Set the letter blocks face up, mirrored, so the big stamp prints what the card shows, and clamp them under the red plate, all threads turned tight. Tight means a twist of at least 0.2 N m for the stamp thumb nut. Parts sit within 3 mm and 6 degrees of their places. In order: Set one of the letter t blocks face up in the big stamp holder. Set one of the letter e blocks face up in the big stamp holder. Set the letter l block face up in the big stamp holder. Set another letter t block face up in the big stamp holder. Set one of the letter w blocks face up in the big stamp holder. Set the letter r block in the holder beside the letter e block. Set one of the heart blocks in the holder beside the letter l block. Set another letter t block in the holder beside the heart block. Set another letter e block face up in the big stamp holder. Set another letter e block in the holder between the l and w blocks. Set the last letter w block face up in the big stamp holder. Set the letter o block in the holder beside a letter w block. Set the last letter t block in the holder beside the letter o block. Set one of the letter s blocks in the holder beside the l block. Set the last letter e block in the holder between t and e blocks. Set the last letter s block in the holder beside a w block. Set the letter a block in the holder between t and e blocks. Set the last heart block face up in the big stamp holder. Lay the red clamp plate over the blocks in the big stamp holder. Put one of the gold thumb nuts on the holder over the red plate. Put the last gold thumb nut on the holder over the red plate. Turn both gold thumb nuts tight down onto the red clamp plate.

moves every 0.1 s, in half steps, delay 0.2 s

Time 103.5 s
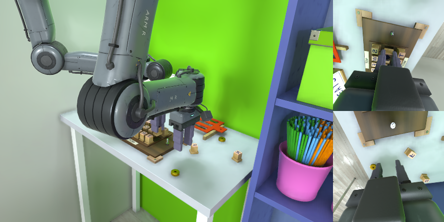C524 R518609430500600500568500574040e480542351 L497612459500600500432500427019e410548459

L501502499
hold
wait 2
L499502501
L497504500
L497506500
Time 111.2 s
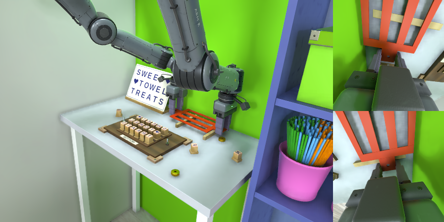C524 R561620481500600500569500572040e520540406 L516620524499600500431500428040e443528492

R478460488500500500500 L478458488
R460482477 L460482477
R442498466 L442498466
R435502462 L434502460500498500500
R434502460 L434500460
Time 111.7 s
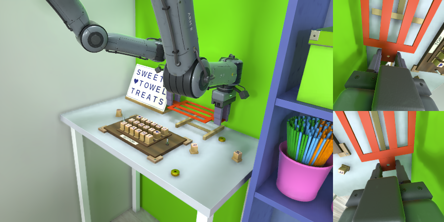C524 R557610478501600500569499572040e513543401 L512610521500600500431500428040e434535487

R434502460 L434500460
R432500462499500501500 L432500462
R432500462 L431502460
R435502462 L434502460
R435500462 L434500460
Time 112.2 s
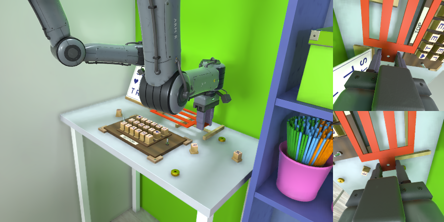C524 R538610467501600500569499572040e500548387 L493610510500600500431500427040e417545472

R435498462500498500500 L434500460
R432500462 L432500459500498500500
R432500462 L434502460
R436500463 L436500463
R447502470 L446502468
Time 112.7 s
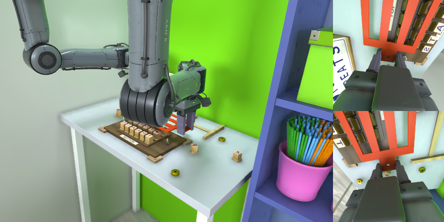C524 R520610457501600500568499573040e493548372 L474610499500600500432500427040e401548457

R461506479 L463506477
R479508489 L479508489
R493512498 L494510497
R500512500 L500512500
hold
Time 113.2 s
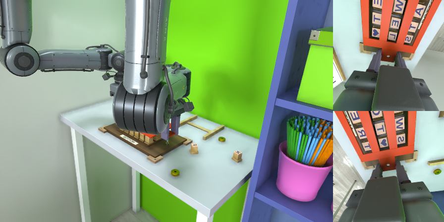C524 R507611449501600500568499573040e492547362 L461611492500600500432500427040e390547450

R500502500 L500502500
hold
L500500500
hold
hold
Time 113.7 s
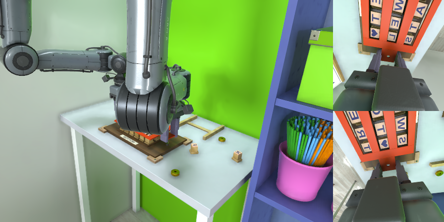C524 R507613449501600500568500573040e493547362 L461613492500600500432500427040e388547452

hold
R500502500 L500502500
R501506501 L501506501
R501508501 L501510501
R500508500 L500510500
R500508500501500501500 L500510500
R500510500 L500510500
R499508501 L500510500
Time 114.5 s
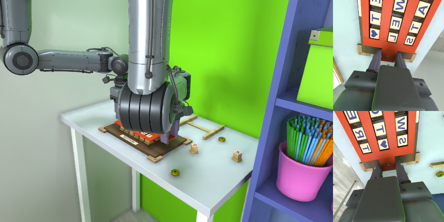C524 R508615449501600500568500573040e494547362 L462615492500600500432500427040e387547454

R499508501 L500510500
R500510500 L500510500
R500508500 L500510500
R500508500 L500510500
R500508500 L500510500
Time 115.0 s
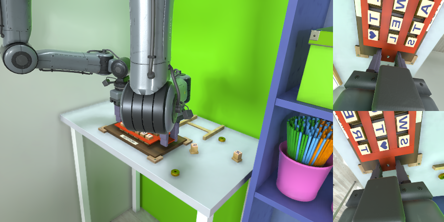C524 R507618449500600500568500573040e495547362 L461618492500600500432500427040e386547457

R500508503 L501508501
hold
R500502500 L500502500
hold
hold
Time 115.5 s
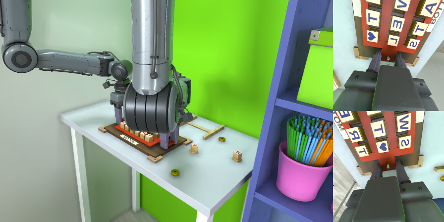C524 R508620450500600500568500573040e496547363 L462620492500600500432500427040e385547459

R500500500500500500512 L499502499500500500512
hold
hold
hold
hold
hold
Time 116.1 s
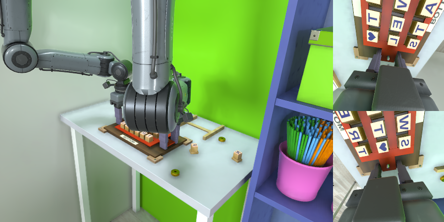C524 R508620450500600500568500573047e496547363 L462620492500600500432500427040e385547459

R500490500 L501488501
R499470499 L503468500
R501456501 L503456494500498500500
R508452509 L505452487500492500500
R519464523 L511462471500478500500
